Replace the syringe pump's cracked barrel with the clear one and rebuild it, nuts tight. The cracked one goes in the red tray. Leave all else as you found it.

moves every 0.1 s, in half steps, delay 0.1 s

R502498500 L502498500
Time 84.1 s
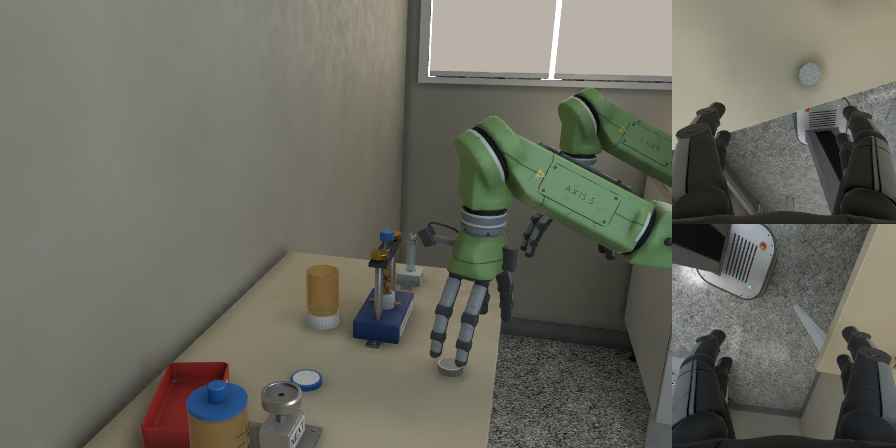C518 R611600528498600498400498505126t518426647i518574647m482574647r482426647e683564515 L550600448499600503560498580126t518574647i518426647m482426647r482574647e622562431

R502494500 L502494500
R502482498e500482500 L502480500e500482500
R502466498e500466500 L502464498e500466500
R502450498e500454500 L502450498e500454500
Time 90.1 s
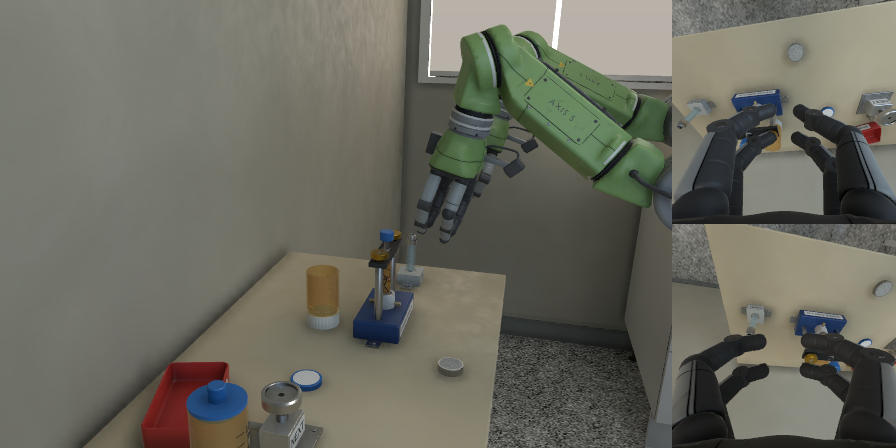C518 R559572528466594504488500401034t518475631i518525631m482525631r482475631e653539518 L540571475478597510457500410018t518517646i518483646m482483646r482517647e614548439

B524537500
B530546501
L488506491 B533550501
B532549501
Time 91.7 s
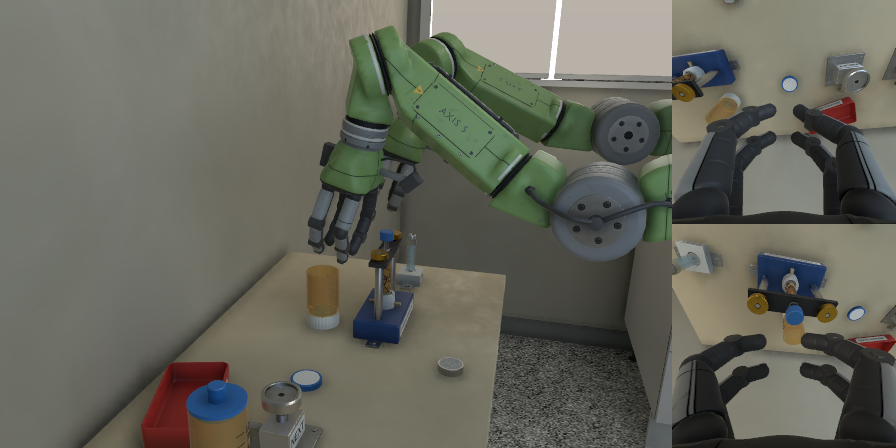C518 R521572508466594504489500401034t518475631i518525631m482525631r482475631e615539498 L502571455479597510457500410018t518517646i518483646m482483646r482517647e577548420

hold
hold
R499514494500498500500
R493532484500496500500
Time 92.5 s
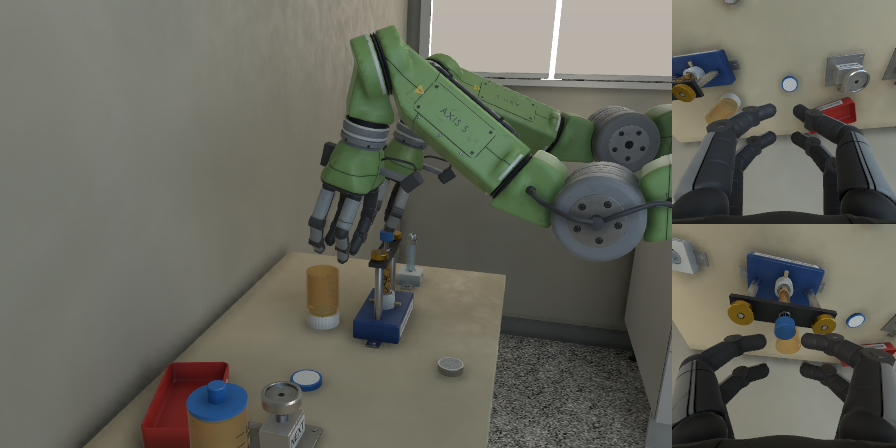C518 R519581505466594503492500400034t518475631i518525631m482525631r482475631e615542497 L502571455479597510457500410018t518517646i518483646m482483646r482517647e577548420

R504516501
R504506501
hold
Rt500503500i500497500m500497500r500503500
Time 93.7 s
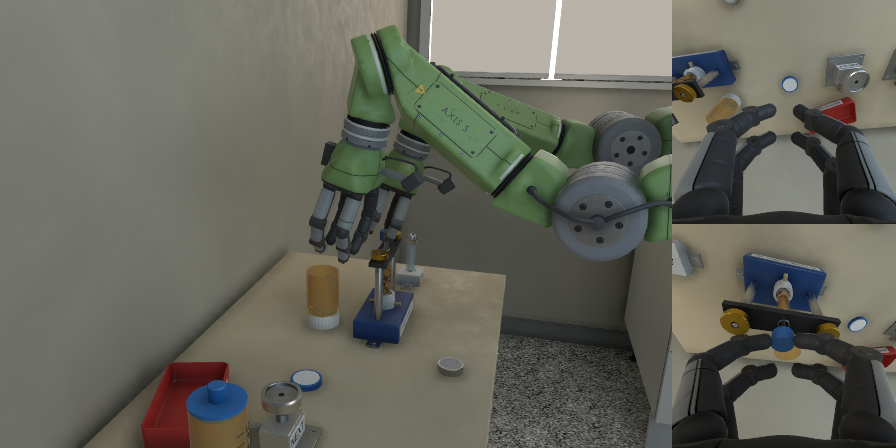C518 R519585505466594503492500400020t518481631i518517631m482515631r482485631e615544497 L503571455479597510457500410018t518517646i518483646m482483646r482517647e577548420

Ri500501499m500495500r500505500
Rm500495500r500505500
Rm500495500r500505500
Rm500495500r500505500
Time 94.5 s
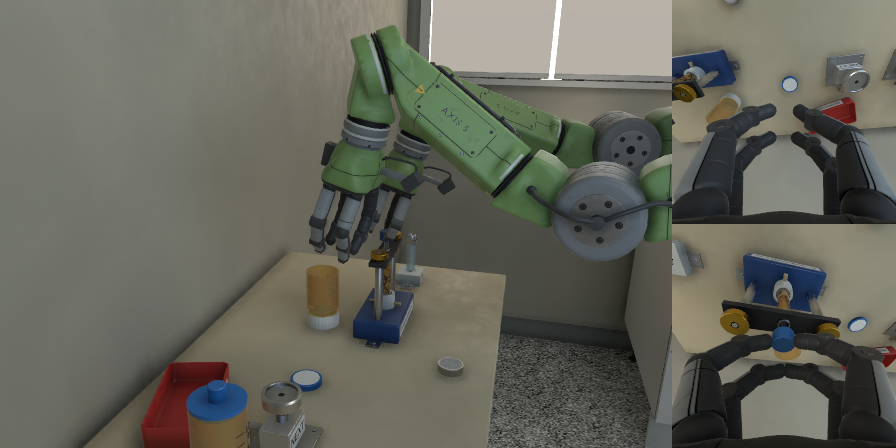C518 R519585505466594503492500400019t518483630i518517630m482506630r482494630e616544497 L503571455479597510457500410018t518517646i518483646m482483646r482517647e577548420

Rt500509495i500486492m500487492r500513492
Rt500514491i500479486m500481485r500519485
Rt500513492
Rt500514492i500478487m500479485r500520485
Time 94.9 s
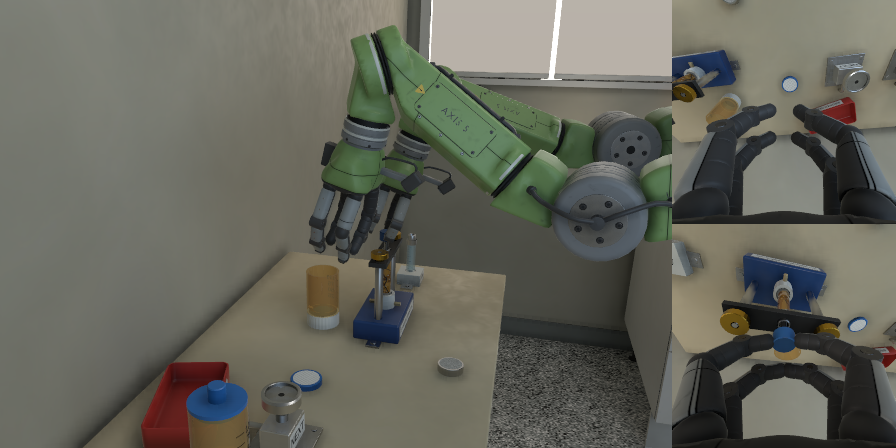C518 R519585505466594503492500400018t518484630i518517630m482506630r482494630e615544497 L503571455479597510457500410018t518517646i518483646m482483646r482517647e577548420

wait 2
R504480501
R504458501
R502426500
R502402500
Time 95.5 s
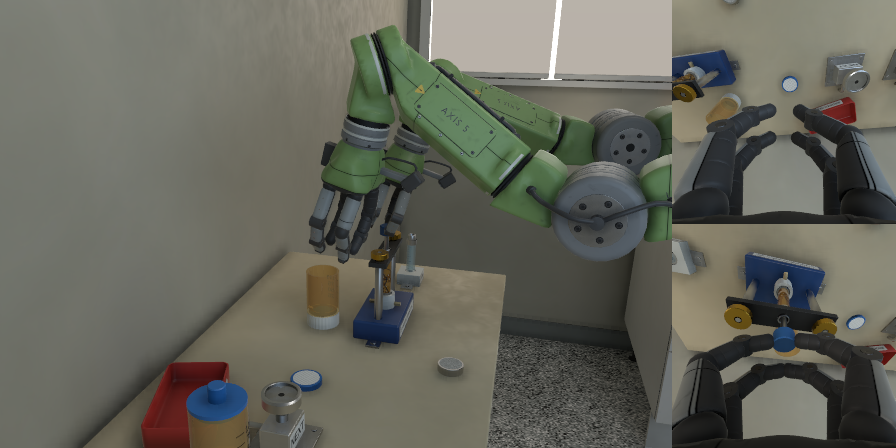C518 R519581505466594502492500400018t518484630i518517631m482505630r482494630e615543497 L503571455479597510457500410018t518517646i518483646m482483646r482517647e577548420

R502386500
R505390503
R513412515500506500500e478470508 Le498498502
R525442534500514498500e489486512 L504498501500502500500
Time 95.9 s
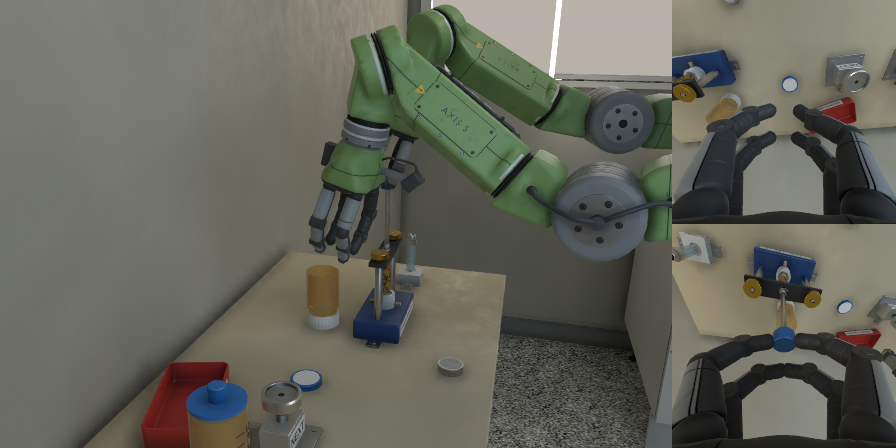C518 R519559505466594503492500400018t518484630i518517631m482505630r482494630e611533498 L503571455479597510457500410018t518517646i518483646m482483646r482517647e577548420

R544472564499524496500e504504519 L507500508496516501500e500496500
R560488593499532496500e519510527 L510502519492532500500e496498507
R572502611499538496500 L519508535485560501500e495498515
R577506619499540496500e534514532 L523508546481584502500e498488518
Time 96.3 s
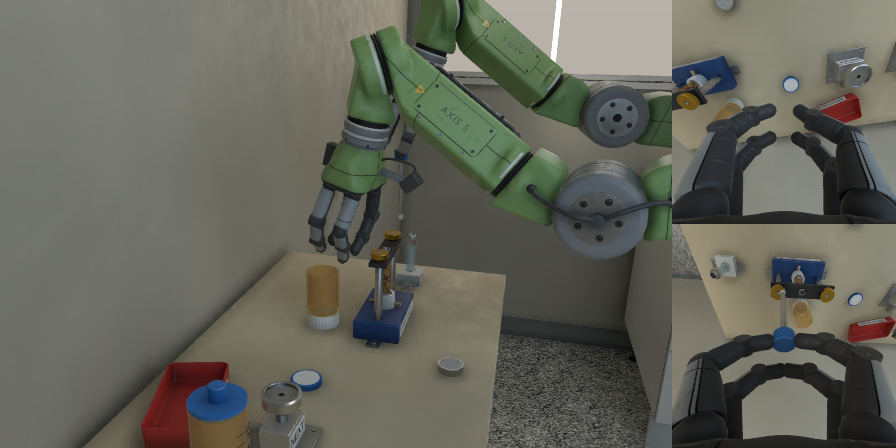C518 R527551517468594507476499403018t518484630i518517631m482505630r482494630e612533501 L503572456480597510447498415018t518517646i518483646m482483646r482517647e577548421

R579512619500538498500 L526510551479598502500e498482520
R579518619500534498500 L528512553480602500500e495486523
R577520619502532498500e530520533 L528514553480604498500e493486525
R577522619502530498500e526520532 L526512552482604498500e492486527
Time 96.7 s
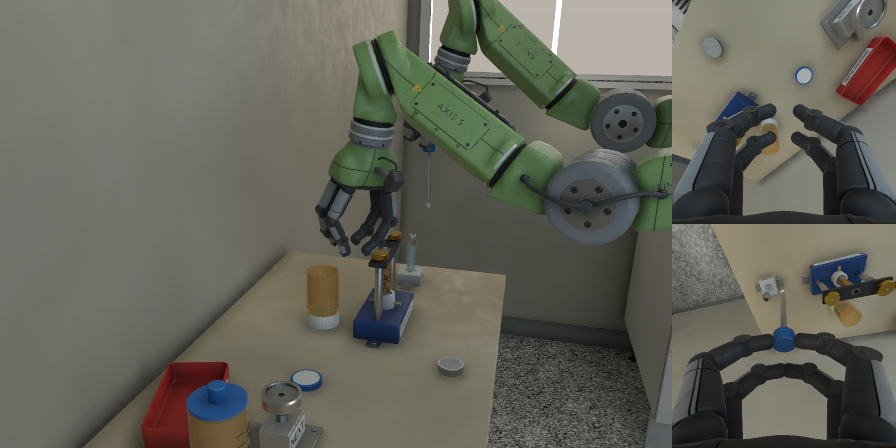C518 R541553539471595514454499411018t518484630i518517631m482505630r482494630e620536508 L508574465485599508410489458018t518517646i518483646m482483646r482517647e577545425

R577524619502528498500e522518531 L526512552486604497500e492488527
R577524619502528498500e520516533 L526512551486604497500e492490527
R577522617502528500500e508506520 L528512551489604496500e490492529
R578522615504528501500 L528512551491604496500e489490530
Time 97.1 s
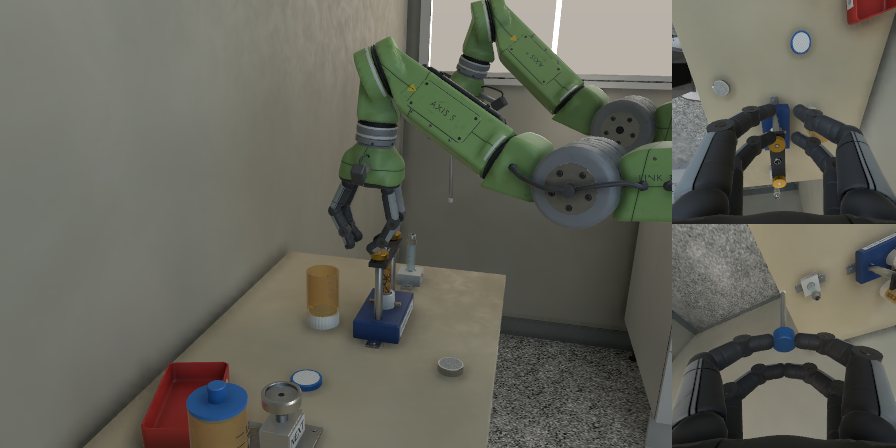C518 R559558568476595521434499424018t518484630i518517631m482505630r482494630e625540514 L514577478492600504410491542018t518517646i518483646m482483646r482517647e575542430

R573520610504528501500 L526512551493602494500
R567520600504524501500 L525512546493596494500
R550514574504518501500 L517506534495574495500
R531508545502512500500 L512504521499550496500
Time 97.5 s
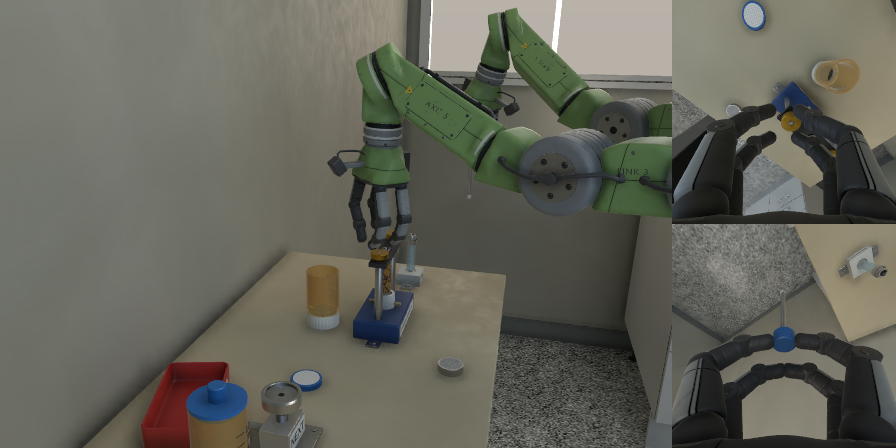C518 R574563591479594526421500438018t518484630i518517631m482505630r482494630e629542522 L519580489498600500462499592018t518517646i518483646m482483646r482517647e573541437

R515502517502506500500 L507502508500526498500
R506498501
Rt500514493i500477486e497508503 Le498498502
L501498496
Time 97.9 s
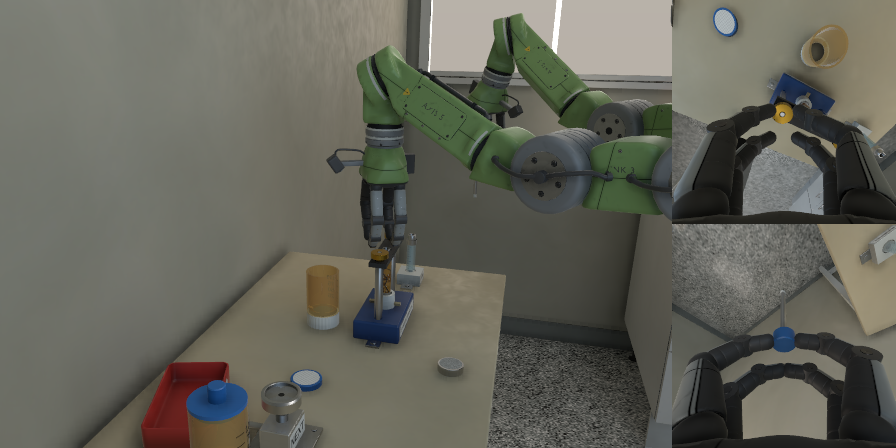C518 R578564598480594528418500443018t518484630i518517631m482505630r482494630e629542525 L521581492500600499485501599018t518517646i518483646m482483646r482517647e572541439

hold
hold
hold
R499498496
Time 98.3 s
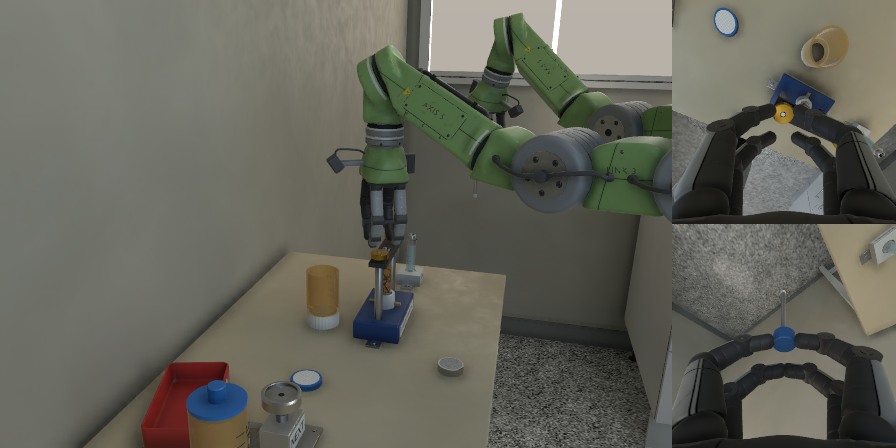C518 R578564598480594528418500443018t518484631i518518631m482505630r482494630e629543525 L521581492500600500484500599018t518517646i518483646m482483646r482517647e572541439

L501498494
R499498494
hold
hold
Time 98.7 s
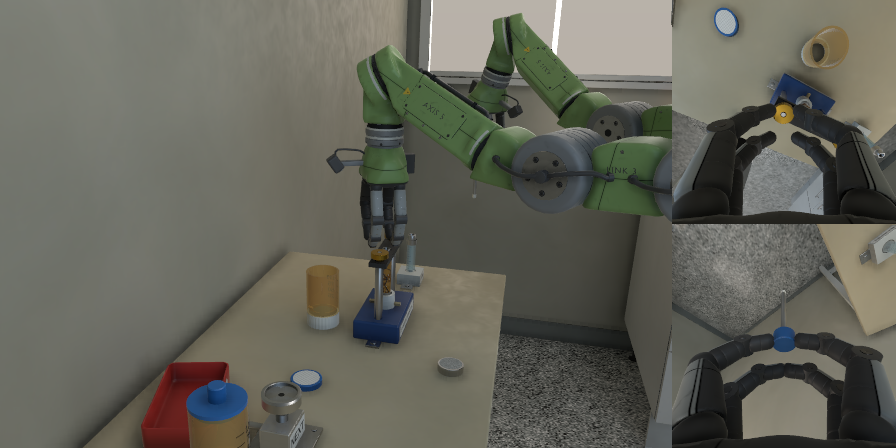C518 R578564598480594528418500443018t518484631i518518631m482505630r482494630e629543525 L521581492499600500484500599018t518517646i518483646m482483646r482517647e572541439

L500500498
L500506498
L498518498
L498528498
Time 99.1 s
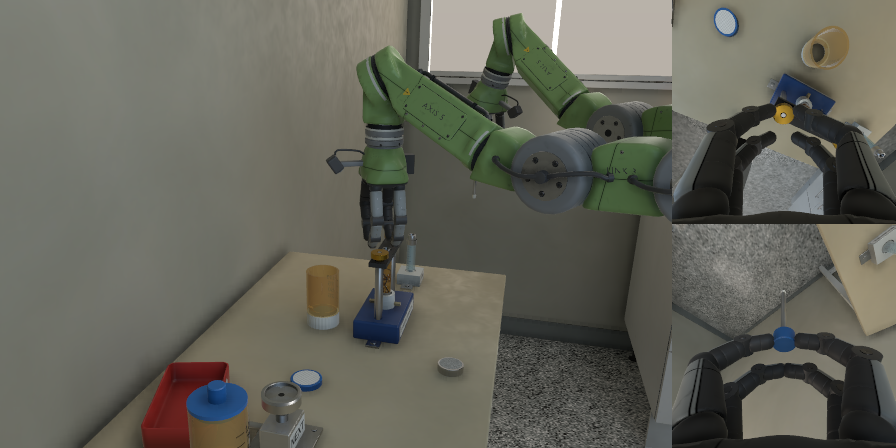C518 R578564598480594528418500443018t518484631i518518631m482505630r482494630e629543525 L521581492500600500484500599018t518517646i518483646m482483646r482517647e572541439

L497530497
L498524498t500495500i500505500m500505500r500495500
hold
Lt500495500r500495500
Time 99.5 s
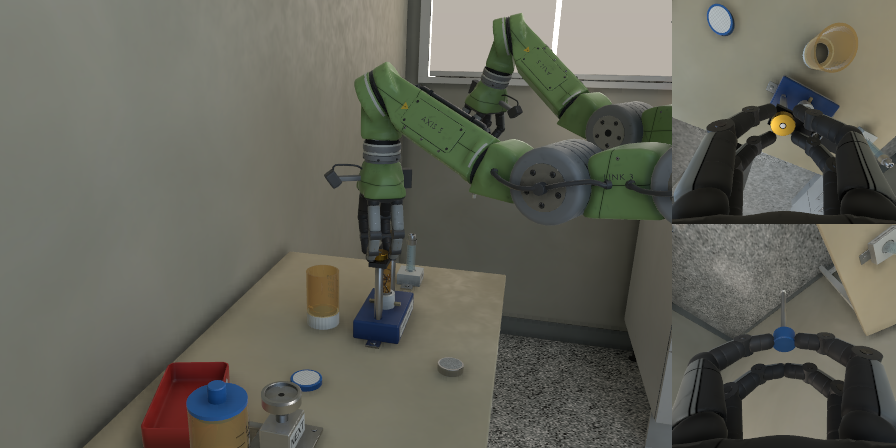C518 R578564598480594528418500443018t518484631i518518631m482505630r482494630e629543525 L520587492500600500484500599016t518516646i518484646m482484646r482516647e572545439

Lt500498499i500503498m500503498r500496498
Lt500491496i500515493m500515493r500485493
L500500498500498500500t500482491i500527485m500528485r500473485
L500498498500472500500t500477486i500534478m500535477r500466477
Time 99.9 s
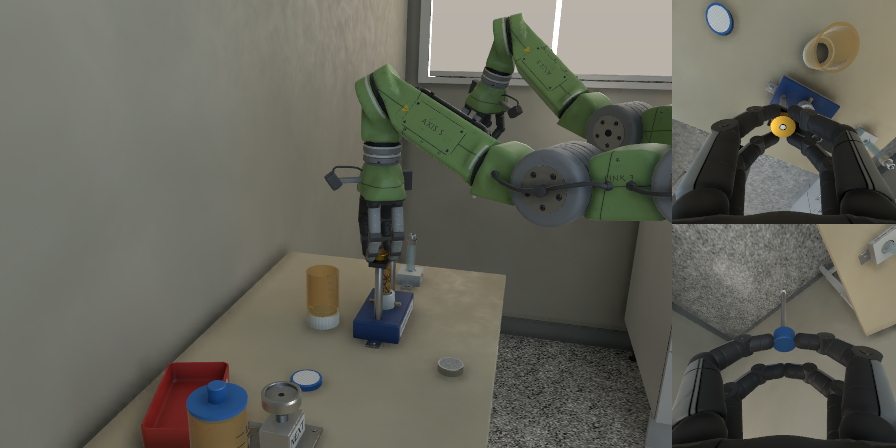C518 R578564598480594528418500443018t518484631i518518631m482505630r482494630e629543525 L520588492500600500484500599005t518510645i518489645m482488646r482510645e572545439

L500496498502426500500t500478487i500532479m500534478r500469479
L500494500502390500500t499484490i500528482m500528482r500472482
L500494500502376500500t498487493i500526484m500523486r500475485
L498494500500376500500t498489494i500525486m500521488r500477487e498478502
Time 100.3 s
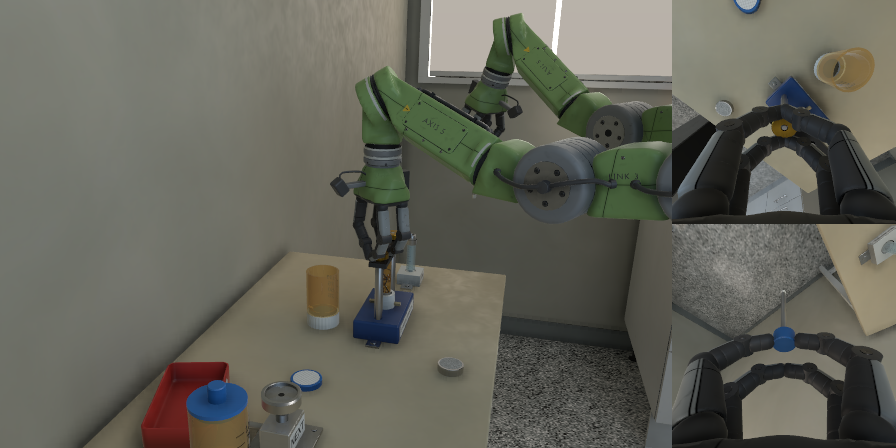C518 R578564597480594528418500443018t518484631i518518631m482505630r482494630e629543525 L520588492500600500442500582000t520501641i518495643m482498642r482503642e573543438

L498494500500376500500t498491496i500522488m500519490r500479489
R500498498 L498494500500376500500t498494497i500518491m500514492r500483491
L500496500502374500500t498498500i500513495m500509496r500489495
L498496498502374500500t498500501i500509497m500505498r500493497
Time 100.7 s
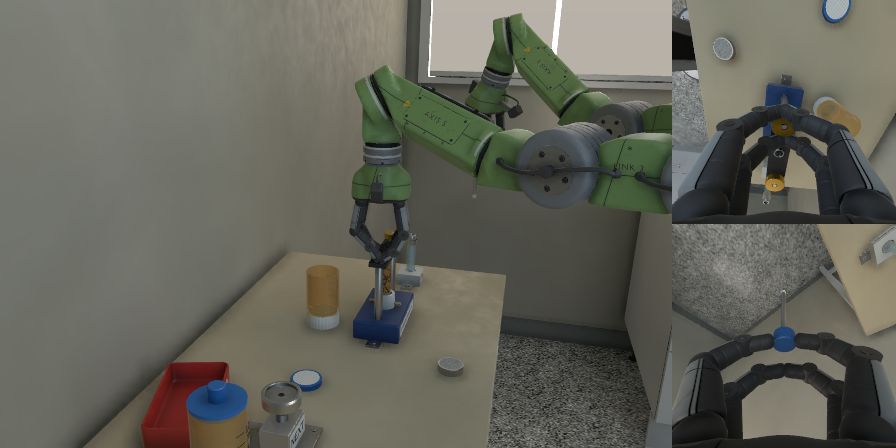C518 R578564598480594528418500443018t518484631i518518631m482505630r482494630e629543525 L520588492500600499400500507000t520501642i518494644m482498643r482504644e573539438

L498496498500376500500t498502501i500506498m500502499r500496498
L500498498500376500500t498503501i500503499m500500499r500498499
L500498498500376500500t498504501i500502499m500499500r500499499e500484500
L500498498500376500500t498504502i500501500m500498501r500500501e498494502
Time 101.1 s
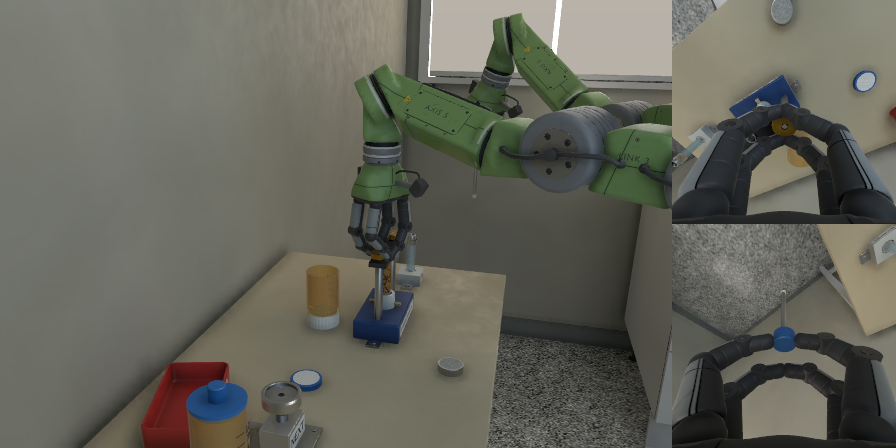C518 R578564598480594528418500443018t518484631i518518631m482505630r482494630e629543525 L520588492500600500433500426000t520503644i518494645m482497644r482506645e574534437

L500498498500376500500t498504502i500499500m500497501r500501500
Re498498502 L500498498500376500500t498504502r500501501e498500502
L501498496500376500500i500498501m500496502e498504502
L501498496500378502500r500501501e500502500
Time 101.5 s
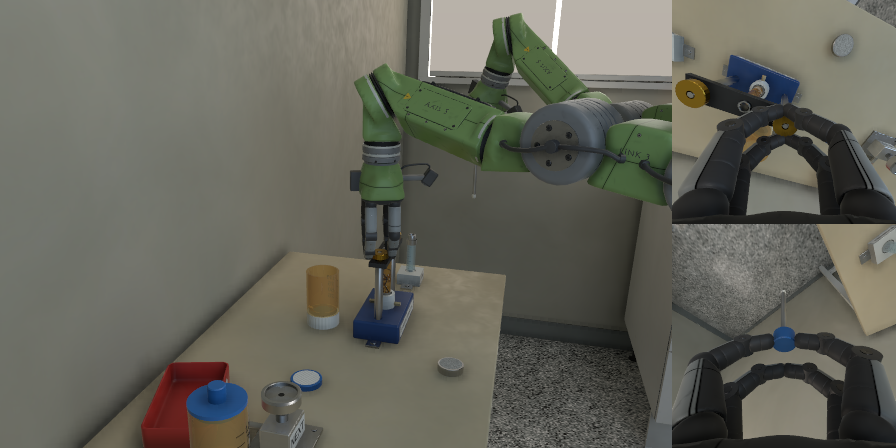C518 R578564598480594528418500443018t518484631i518518631m482505630r482494630e629543525 L520588492500600500516500401000t520505645i518493645m482496644r482507645e574532437

L502500498500378502500r500502501e500500500
L502500498502378500500t499503501i500499500m500496501e500498500
L502500498502376500500e498500502
L502500498500376500500e498500502
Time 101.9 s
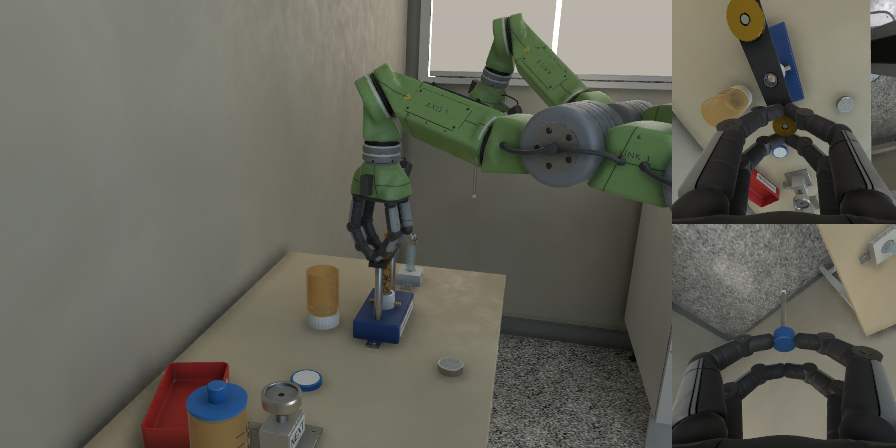C518 R578564597480594528418500443018t518484631i518518631m482505630r482494630e629543525 L520587492500600500587500450000t520507645i518493646m482495645r482507645e574532437

L502500500500376500500e498502502
Ri500477484 L502500500500378500500i500499501e498500502
L502498500500378500500e500498502
L502500500500402500500t499503501i500498501m500496502r500503501
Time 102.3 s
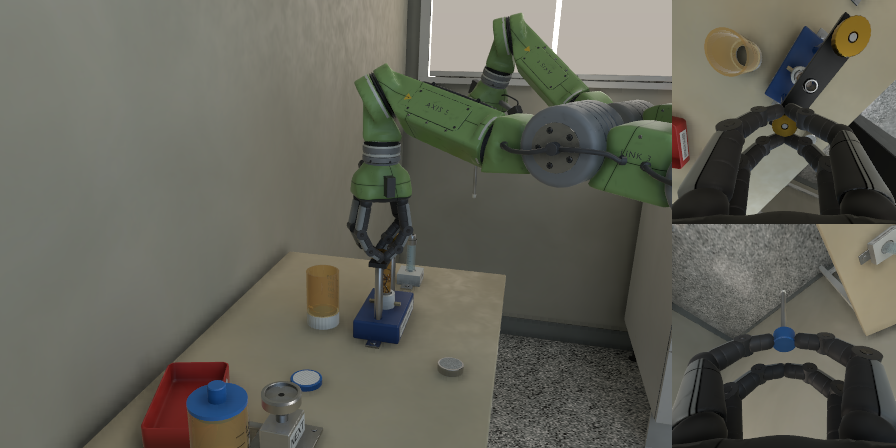C518 R578564597480594528418500443018t518484631i518518631m482505630r482494630e629543525 L520587492500600500597500526000t520507645i518492645m482495645r482507645e574532437

L500500500500448500500t499505501i500496501m500493502r500506501
Lt499508501i500493501m500491502r500509501
Lt499507501i500492501m500490502
Li500492501m500490502r500508501
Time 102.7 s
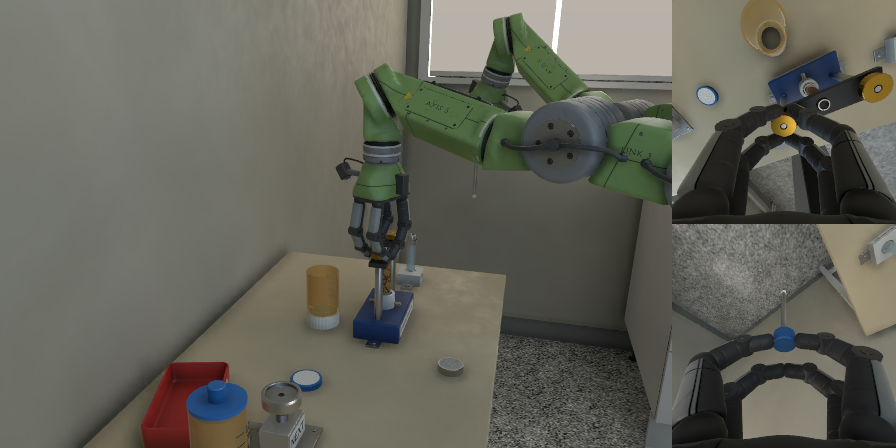C518 R578564598480594528418500443018t518484631i518517631m482505630r482494630e629543525 L520587492500600500568500573005t519512646i518490646m482492645r482510646e574531437

Li500493500m500491501r500504500
L500498498502500500500i500498500m500494500r500501500
Lm500499500
L503498497i500501500m500502500
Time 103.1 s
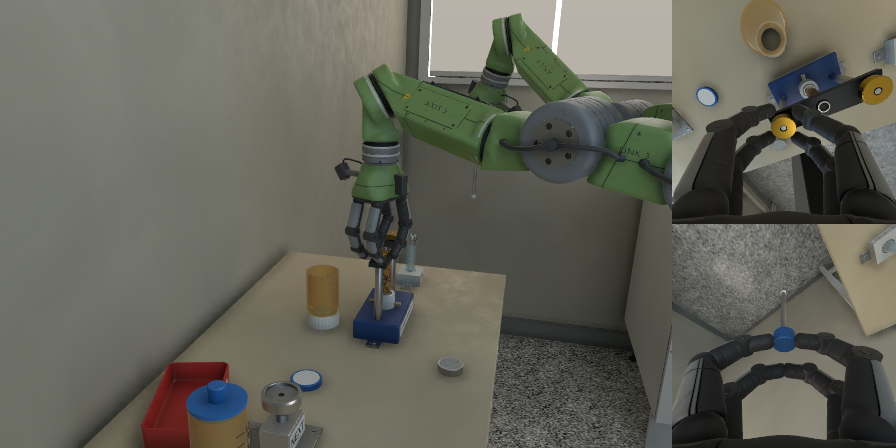C518 R578564598480594528418500443018t518484631i518517631m482505630r482494630e629543525 L520588492500600500568500573017t519516647i518482646m482482647r482517646e574531437

L503498497500526500500
L501498496500570500500i500501500
L500496498500602500500
L500498498500614500500
